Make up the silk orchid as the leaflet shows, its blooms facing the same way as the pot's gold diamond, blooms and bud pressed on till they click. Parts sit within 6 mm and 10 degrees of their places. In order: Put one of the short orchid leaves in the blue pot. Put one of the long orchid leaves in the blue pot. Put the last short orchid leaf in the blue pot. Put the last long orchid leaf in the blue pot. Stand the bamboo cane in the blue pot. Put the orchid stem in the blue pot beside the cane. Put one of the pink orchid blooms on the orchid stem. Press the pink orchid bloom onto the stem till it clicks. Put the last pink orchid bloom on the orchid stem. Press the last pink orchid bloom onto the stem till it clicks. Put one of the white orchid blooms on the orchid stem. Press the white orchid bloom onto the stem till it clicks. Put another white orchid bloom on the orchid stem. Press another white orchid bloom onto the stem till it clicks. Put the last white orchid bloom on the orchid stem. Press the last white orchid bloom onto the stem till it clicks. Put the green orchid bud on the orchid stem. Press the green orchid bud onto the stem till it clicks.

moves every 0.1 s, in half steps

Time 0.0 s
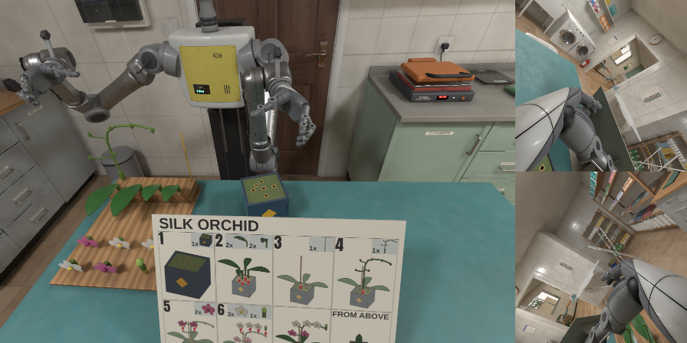C540 R360556420582500442443515419103t509490633i525612635m507613635r489613631e311619520 L507570378448505415417476550104t509510633i525388635m507387635r489387631e499647448

R502498502 L502498502
L510496501
L520490499
L540478496e500478470
L560466495e512464453
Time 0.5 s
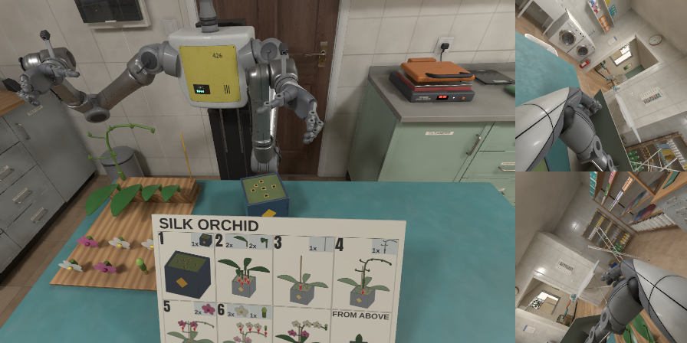C540 R360556420582500442443516419103t509490633i525612635m507613635r489613631e311619520 L512567377448505415417476550104t509510633i525388635m507387635r489387631e500645445

L576454496e563460445
L590444499e615458446
L596440503e616450450
L596440507e590442453
L592440505e570440460
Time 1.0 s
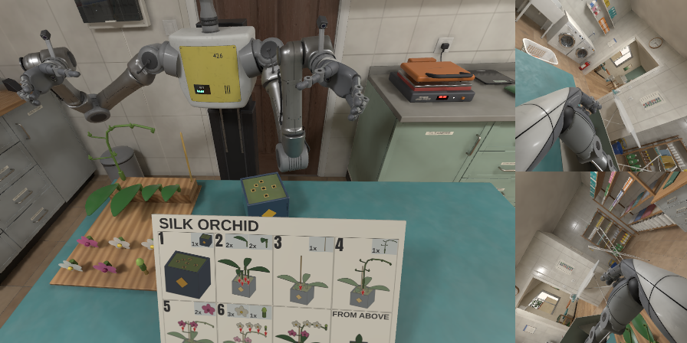C540 R360556420582500442443515419103t509490633i525612635m507613635r489613631e311619520 L535553377447505415417476550104t509510633i525388635m507387635r489387631e523632431

L590442503e564442467
L582454500
L570470492
L561486475
R502498502 L556500455
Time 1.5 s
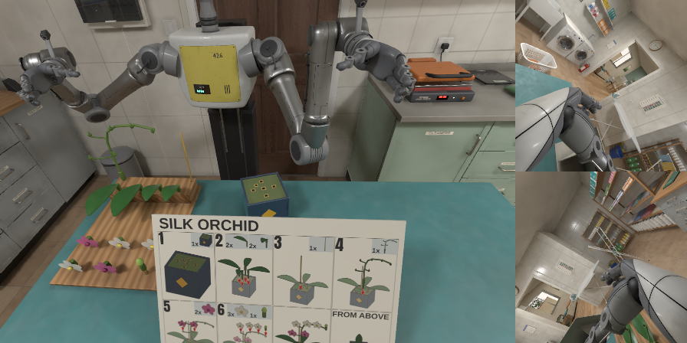C540 R360556420582500442443515419103t509490633i525612635m507613635r489613631e311619520 L553545374447506415417476550104t509510633i525388635m507387635r489387631e536621426

L559504439
L564502429
L567496435
L564492449
L550488467
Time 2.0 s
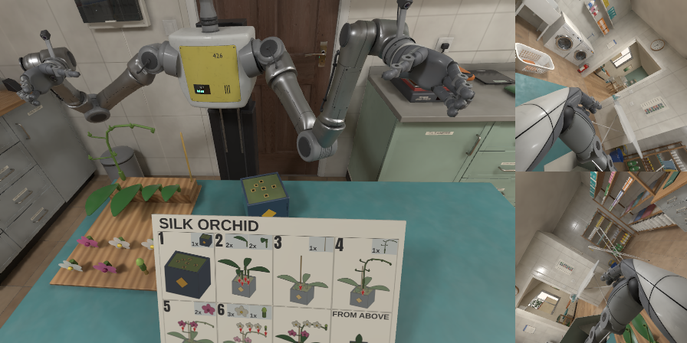C540 R360556420582500442443515419103t509490633i525612635m507613635r489613631e311619520 L570544357447506415417476550104t509510633i525388635m506387635r489387631e542617426

L533490482
L516494493
L506496500
hold
hold
hold
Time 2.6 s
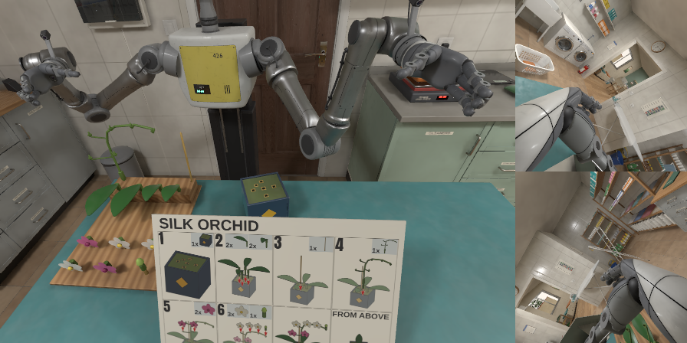C540 R360556420582500442443515419103t509490633i525612635m507613635r489613631e311619520 L573543355448505415417476550104t509510633i525388635m506387635r489387631e544615425

hold
hold
L502498504
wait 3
B501505505
B504517516
B507532531
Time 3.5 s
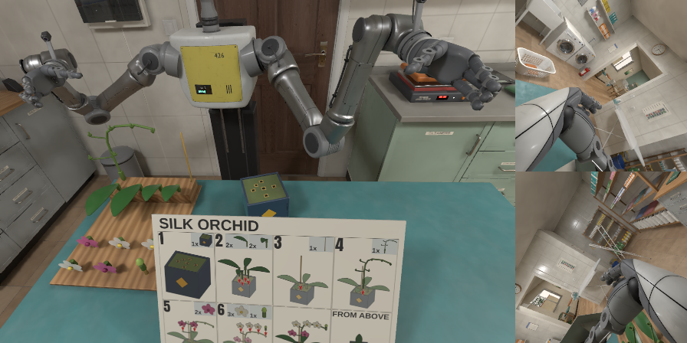C540 R365556416583499445445516418103t509490633i525612635m507613635r489613631e314619517 L581542358451505413415477547104t509510633i525388635m506387635r489387631e549615426

B509545543
B510553551
B510555552
B509550548
L489490507 B507538537
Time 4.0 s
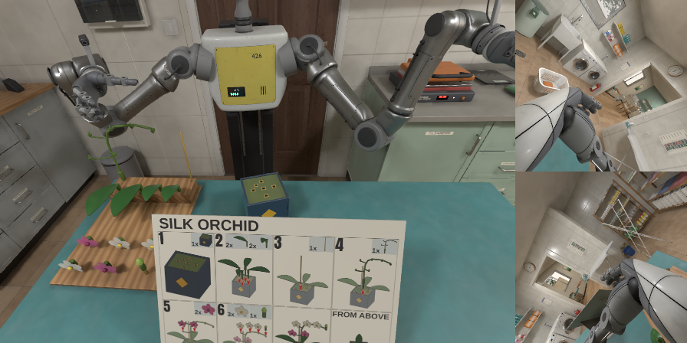C540 R416556394592501460460515410103t509490633i525612635m507613635r489613631e344619485 L639544374466505406408475532104t509510633i525388635m506387635r489387631e591615436

B504523523
hold
hold
hold
hold
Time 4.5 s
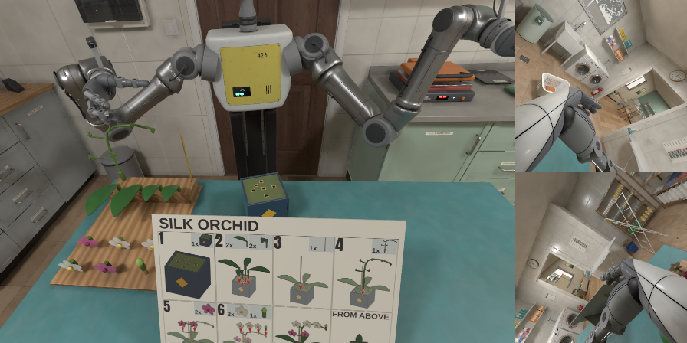C540 R421556392593500462463516409103t509490633i525612635m507613635r489613631e351619479 L643543378469505405407476529104t509510633i525388635m506387635r489387631e600615439

hold
hold
hold
hold
hold
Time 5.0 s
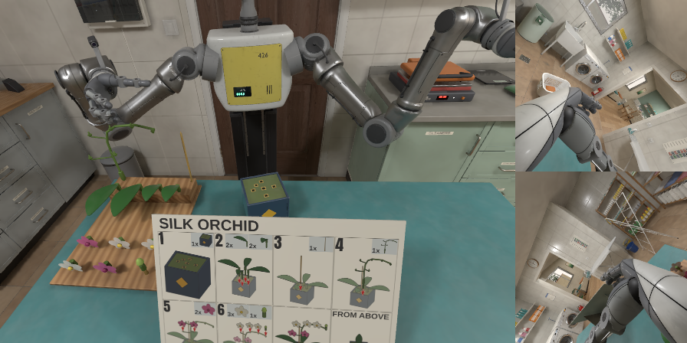C540 R422556392593500462463515409103t509490633i525612635m507613635r489613631e351619479 L644543378469505405407476529104t509510633i525388635m506387635r489387631e600615439

hold
hold
Ri499500500m500495500r500499500
Ri496500500m499469495r499481501
Ri493500500m499443473r499449488
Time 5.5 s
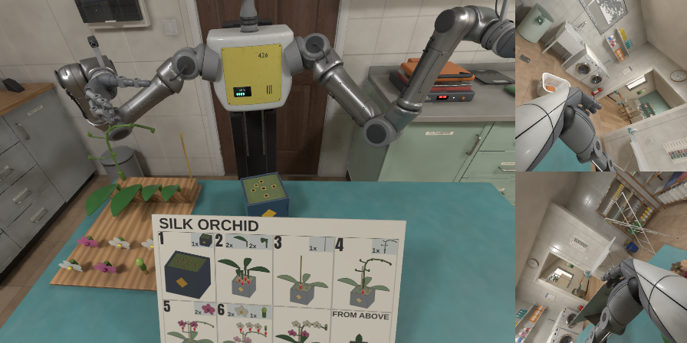C540 R422556392593500462463515409096t509490633i522612635m506592633r488601632e351619479 L644543377469505405407476529104t509510633i525388635m506387635r489387631e600615439

Ri493500499m500445454r500434456
Rm501468453r501454445
Rm501490476r502482458
Rm501497492r501499481
Rm500499496r501500492
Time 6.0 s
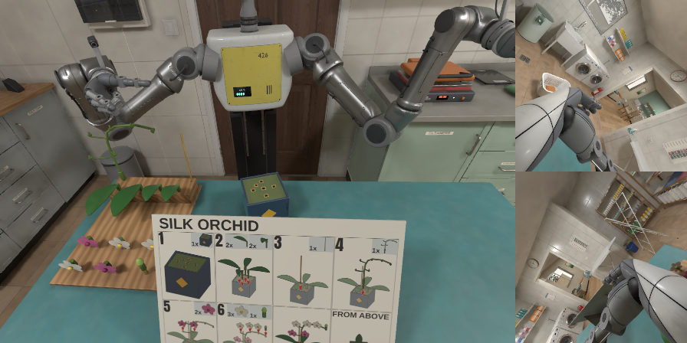C540 R422556392593500462463516409071t509490633i517608636m507547584r489543574e351619479 L644543377469505405407476529104t509510633i525388635m506387635r489387631e600615439

hold
Rr500500498 Lr500501500
Lr499519501
Lr499551488
Li501500500r500566456
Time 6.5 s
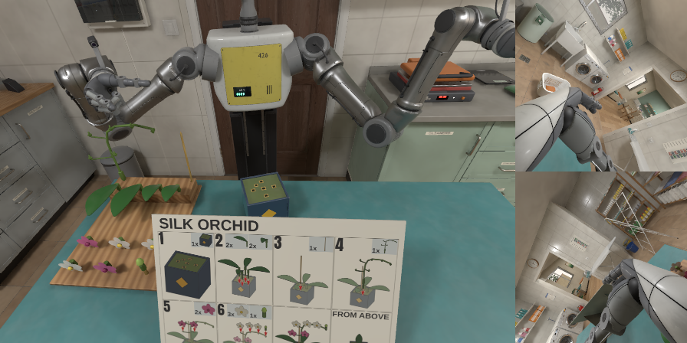C540 R422556392593500462463515409071t509490633i517608636m507547581r489543571e351619479 L644543377469505405407476529104t509510633i525388635m506387635r488425627e600615439

Lr501547446
Lr502518458
hold
Lr501501493
Lr500499495
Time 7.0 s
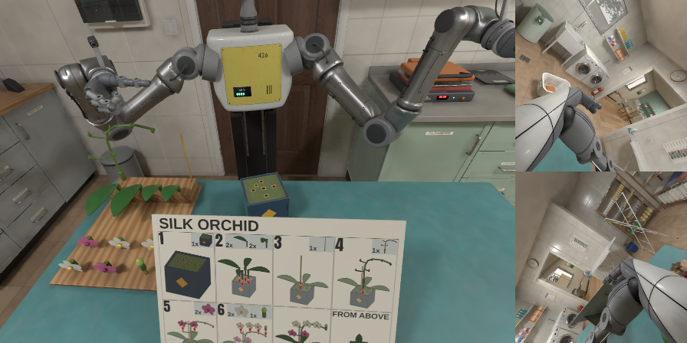C540 R422556392593500462463515409071t509490633i517608636m507547581r489543571e351619479 L644543377469505405407476529104t509510633i526388635m506387635r490458574e600615439

R500490502e500492498 L500490502e498492500
R500474502e500476498 L500474502e498476500
R501456504e501458496 L501456504e500460500
R501446504e499450494 L501446504e500450498
R501444504e497446493 L501444504e501448496
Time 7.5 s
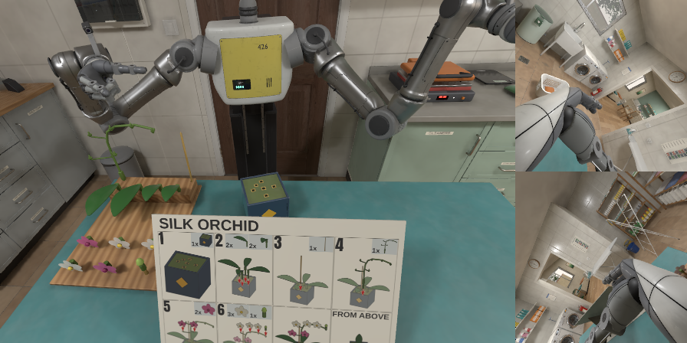C540 R422548392593500462463515409071t509490633i517608636m507547581r489543571e351612478 L644535378469505405407476529104t509510633i526388635m506387635r489456571e600607439

R500450502e499450496 L500450502e500452498
R500458502e502458498 L500458502e498460502
R500472502e506472503 L500472502e495472503
hold
hold
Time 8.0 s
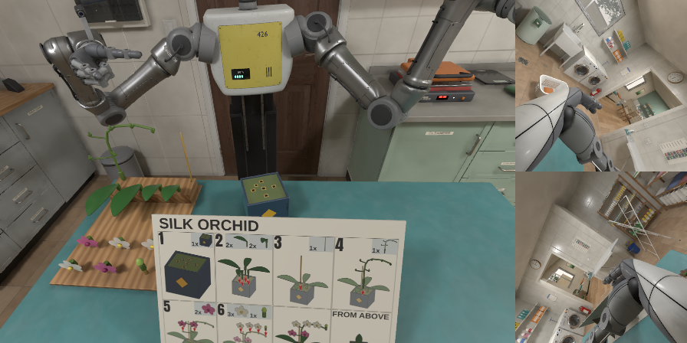C540 R422539392593500462463515409071t509490633i517608636m507547581r489543571e351603479 L644527378469505405407476529104t509510633i526388635m506387635r489456571e600598439

hold
hold
hold
R501496504 B502500500
B511499500
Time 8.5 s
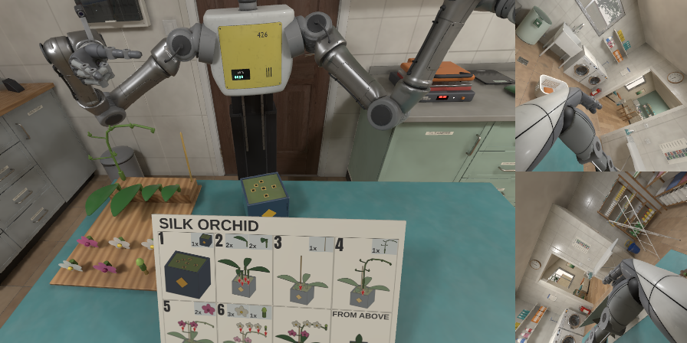C540 R422539392593500462463515409071t509490633i517608636m507547581r489543571e351603479 L644526377469505405407476529104t509510633i526388635m506387635r489456571e600599439

B524497500
B535495500
B538494500
B533495500
B521497500
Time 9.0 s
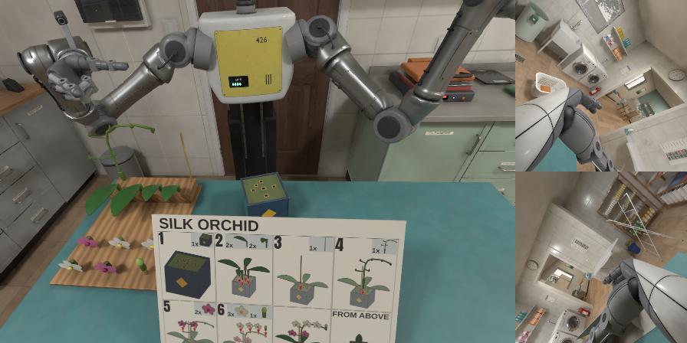C540 R420540373593500462463516409071t509490633i517608636m507547581r489543571e350603462 L643528358469506405407476529104t509510633i526388635m506387635r489456571e599599423

hold
hold
hold
hold
hold
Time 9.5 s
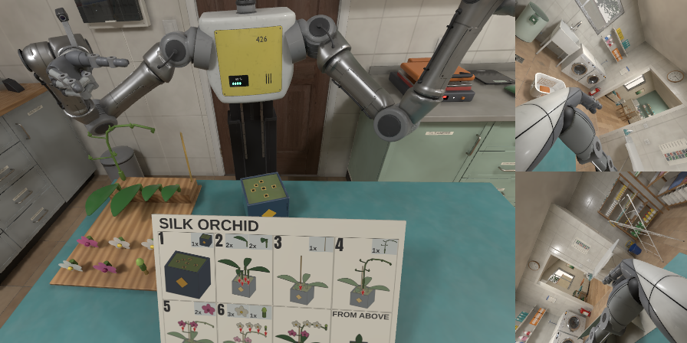C540 R421539375593500462463515409071t509490633i517608636m507547581r489543571e350602461 L643526360469505405407476529104t509510633i526388635m506387635r489456571e599598421

R499502494
hold
hold
hold
hold
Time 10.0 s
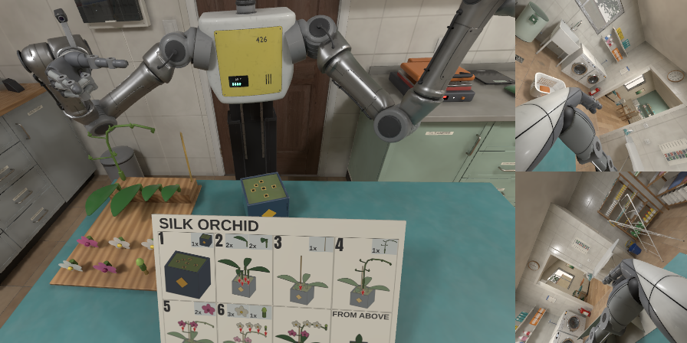C540 R421539375593500462463515409071t509490633i517608636m507547581r489543571e350603461 L643526360469505405407476529104t509510633i526388635m506387635r489456571e599598421

E499501
E483510
E455526
E424543
E405554
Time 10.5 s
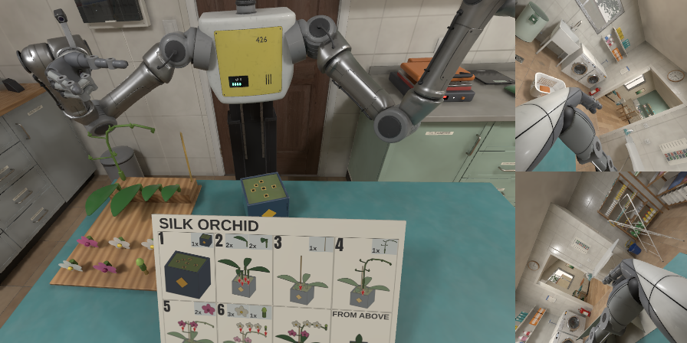C540 R421539374593500462463515409071t509490633i517608636m507547581r489543571e350603461 L643527359469505405407476529104t509510633i526388635m506387635r489456571e599598421

E408552
E432538
hold
hold
hold
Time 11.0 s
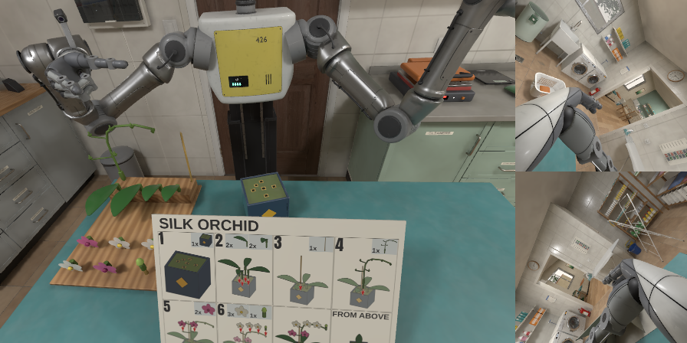C540 R421539374593500462463515409071t509490633i517608636m507547581r489543571e350603461 L643527359469505405407476529104t509510633i526388635m506387635r489456571e599598421

hold
hold
hold
R501498502504500501500t500503501i499502500 L494506508t500497501i500501501m500501500
R502496499511500501500t501506501i500499500 L484514516500502500500t501494501i500505501m500504500
R507492496519500500500t502509501i500495500 L465524528499508496500t501491501i500508501m500508500
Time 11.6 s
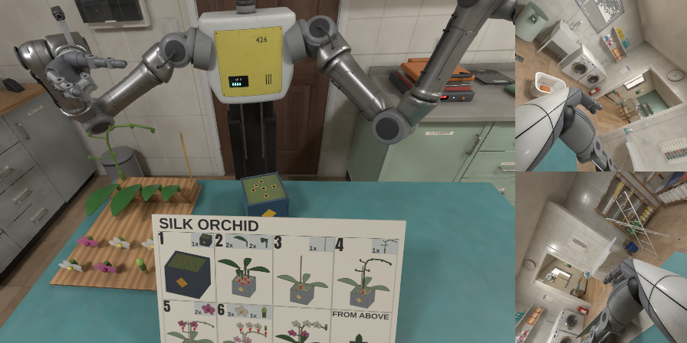C540 R421539374593502462463520409066t509494634i516607635m507547581r489543571e349600460 L641529361468505405408476530098t509506634i526393636m506390635r489456571e598600422

R510490493528502502500t502510500i500491500 L448530535500516494500t502490500i500509500m500510500
R516488484534502502500t502509500i500490500 L434534542499520492500t502491499m500511500
R521486479539502503500t502509500i500490500 L421536544499526492500t501491500m500511500
R525488473539502503500t502510500i500490500 L420542544501528489500t501491500i500503499m500511500e490554543
R528490470539502503500t502510500i500489500 L421546544501528489500t501495500i500507499m500505500e506560565
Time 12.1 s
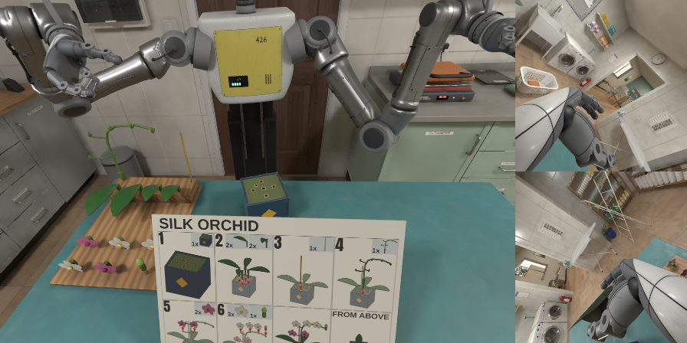C540 R426537368592515464461548421043t512510634i516591636m507547581r489543571e343578451 L621539372451509413413484547071t512491634i526402636m506407635r489456571e593612428

R533492466540502502500t502510500i500489500 L426552544501528489500t501497500i500510500m500505500e515566588
R535494466541502504500t502510500i500489500 L430558543501530491500t500497500i499500500e501564582
R538496461539502504500t502509500i500489500 L434566544501530491500t501483499i500504501m500510499r500500498e480562569
R537498459537502503500t501507500i500489500 L440566542499528492500t500499500i500503500m500501500r500501500
R528500470528502502500t501507500i500494500 L457550530500520494500t500493499i500507499m500503499r500500499
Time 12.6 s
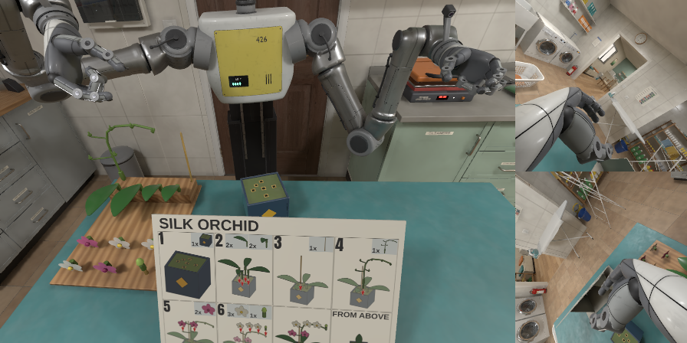C540 R435537358591529470459571443021t514523634i517574636m507546581r489543571e347558433 L603555382434513426425490566054t513482634i525410636m506414635r489457570e590628447

R518500484515500502500t502508500i500494500 L479528519499512496500t499508500i500501499m500496500r500500501e492524536
R510500493508500499500t500502500i500495499 L503506516496502495500e568512609
R509498495506500500500t501514496i502480494m500500497r500500498 L501504516496502495500e636488698
R513496496506500500500t500501500i500498500m500501500r499500500 L486520517502508499500e656446740
R515496493509500501500t500502500r500500501 L481528514503510501500e633412716
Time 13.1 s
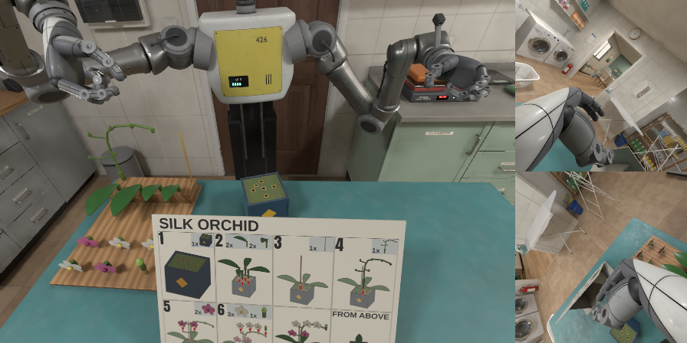C540 R438537355591531473459576449005t516533633i517563634m507547579r489543571e351556426 L600559386430516430428493570061t512488634i525410635m506411635r489456571e611627483

R510502491509502501500t499500500i499503501m500500501r500500501 L483526512501508502500e591410656
R507504487508502499500t501516496i502485495m500500497r500500497 L484522509498506501500e556426604
R506502486508500499500t500500501i499503500m500499500r501500500 L484520509497506499500e540434580
R519502475519500500500m500500501r500500501 L478538522499512496500e540410599
R536504461530502501500 L468564537500518494500e534396613
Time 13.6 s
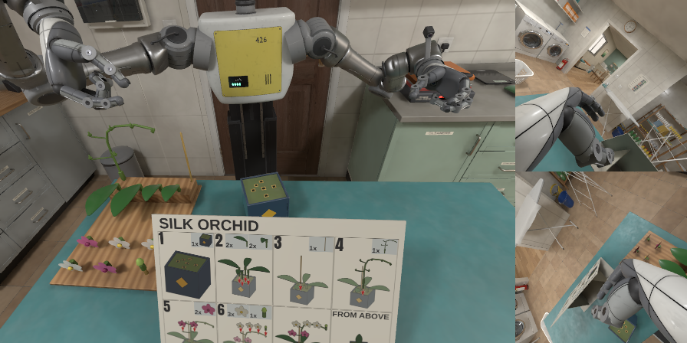C540 R442539349591535477459582460006t516534634i517567635m507547580r489543571e356554419 L594567390425518436434494575061t512488634i525410635m506411635r489456571e628605514

R548506451539502503500 L463584547500522494500e515414600
R548510445539502503500 L465590549500522494500
R545512442539502503500 L471590549499522492500
R543514442539502503500 L475586548499522492500
R541512445539502502500e581456445 L481576546499520492500
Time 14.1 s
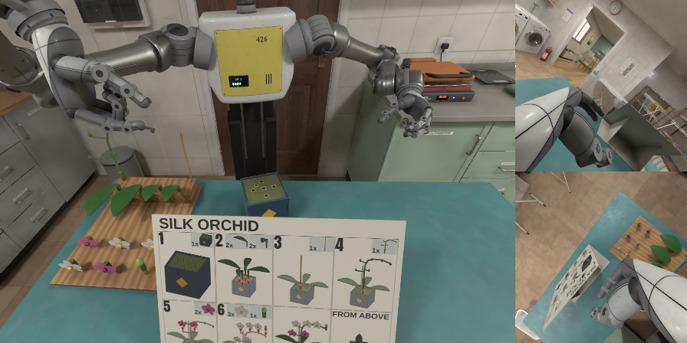C540 R454542335590543491457590492009t516532634i516569635m507547581r489543572e376548400 L586591402416523451449499586061t512488634i525410635m506411635r489456571e629588535

R541514445539504502500e580446454 L487564540500518494500
R534512447532504502500e576456463 L490544528501514496500
R527514452523502501500e573466466 L493528517501510497500
R516512464513502500500e553476477 L495512510
R509508474504502501500e532482490
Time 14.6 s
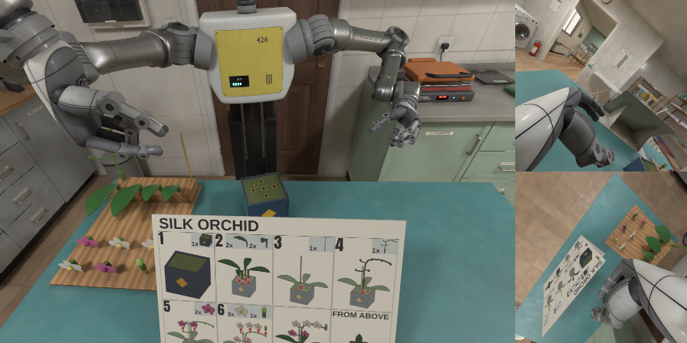C540 R461546323589545500455588513009t516532634i516569635m507547581r489543572e395537391 L585600407413525459457500590061t512488634i525410635m506411635r489456571e634572537

R501502489
R497498499
hold
hold
hold
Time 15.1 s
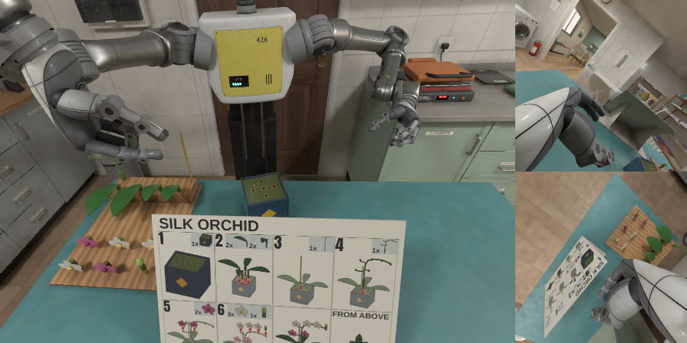C540 R462546322589545500455588513009t516532634i516569635m507547581r489543572e397536390 L584599408413525459457500590061t512488634i525410635m506411635r489456571e634571537

hold
R497498503 L499498503499500498500
R495496504 L496498501
hold
hold
hold
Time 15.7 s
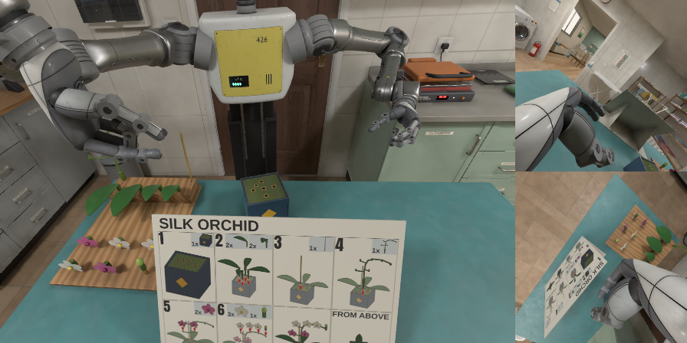C540 R461546322589545500455588513009t516532634i516569635m507547581r489543572e396536390 L584600407413526459457500590061t512488634i525410635m506411635r489456571e634572537

R495504512499500504500
R491512524501500508500
R482528537501500516500
R479546546502498525500e467496515
R478560555501496531500e459484523
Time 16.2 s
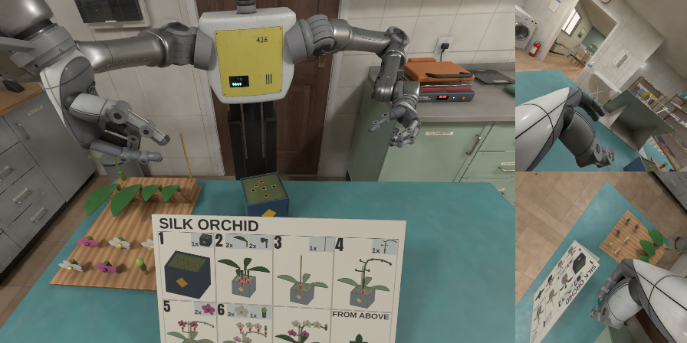C540 R459553328583555500445583513009t516532634i516569635m507547581r489543572e390536393 L584600407413526459457500590061t512488634i525410635m506411635r489456571e634572537

R478568562501496535500e463482522
R479572567501496537500e469488520
R481572571503496535500e474480519
R479572574503498535500
R477572574502498533500
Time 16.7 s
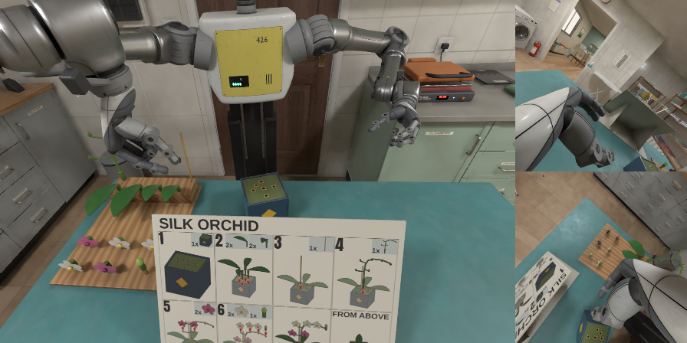C540 R453573345562578502422562512009t516532634i516569635m507547581r489544572e381532399 L584600407413526459457500590061t512488634i525410635m506411635r489456571e634572536

R476572577504496532500e485494511
R475572579503496530500e490488509
R473570582503496530500e492496507
R471572582503498530500e491504505
R471572582503498529500e500502500
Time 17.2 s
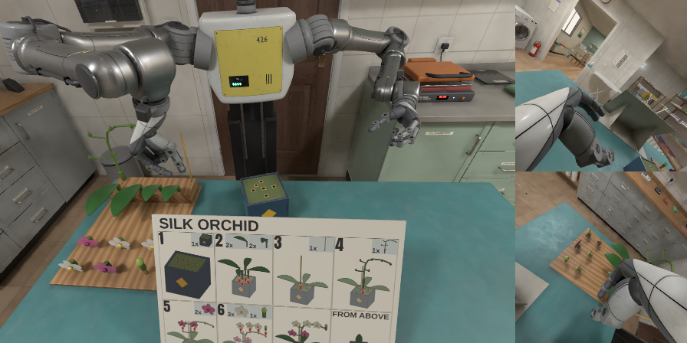C540 R446592366539592504408538511009t516532634i516569635m507547581r489544572e376531402 L584600407413526459457500590061t512488634i525410635m506411635r489456571e634572536

R469572581502498527500e504498499
R466572580502498527500e503502497
R465572580502498527500
R465574580502498525500e511516488
R463572577503498524500e516512484
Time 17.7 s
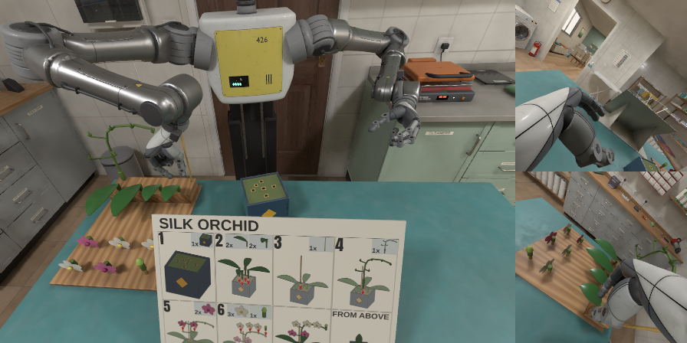C540 R437610385518598505402518510009t516532634i516569635m507547581r489544572e377533401 L584600407413526459457500590061t512488634i525410635m506411635r489456571e634572536

R469564567503498522500e519518481
R473552553502498520500e517526482 L499498503
R480536536500500515500e520518485
R488522521501500510500e519506488
R495510510e512500492
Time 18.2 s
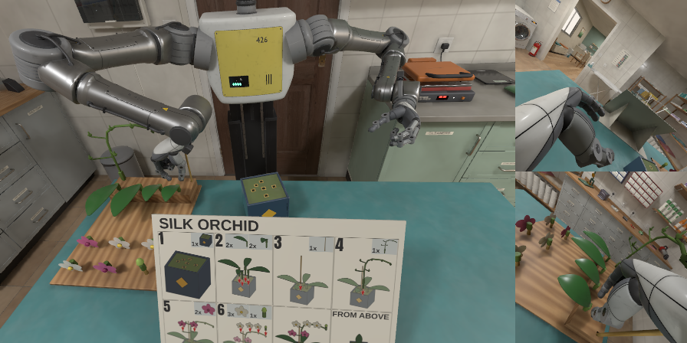C540 R430625398501600506400501509009t516532634i516569635m507547581r489544572e382537398 L584600407413526459457500590061t512488634i525410635m506411635r489456571e634573536

hold
hold
hold
R499508498
R503516495
